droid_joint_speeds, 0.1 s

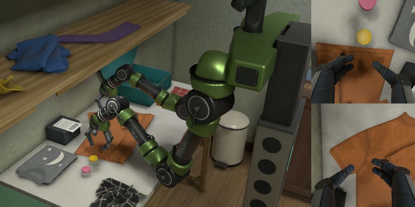R joints -5 32 83 10 -69 166, 727 -141 59, 11 2 -99, -94 -32 -11, 40, tips 0 -29 145, 12 28 146, -12 28 146. L joints -15 14 111 -19 -82 -158, 592 130 59, 11 2 -99, 97 21 11, 43, tips 0 30 146, 12 -29 147, -12 -30 147. Torso joints 502. Base. Camera -229 1225 1040, 39 -78 -49, -89 -46 3

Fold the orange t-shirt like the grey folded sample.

[-0.01, 0.31, -0.58, 0.05, 0.11, -0.12, 0.70, 0.000, 0.000, 0.000, 0.000, 0.000, 0.000, 0.000, 0.000, 0.000, 0.08, 0.19, -0.33, 0.04, 0.04, 0.06, 0.68, 0.000, 0.000, 0.000, 0.000, 0.000, 0.000, 0.000, 0.000, 0.000, 0.000, 0.000, 0.000, 0.00]
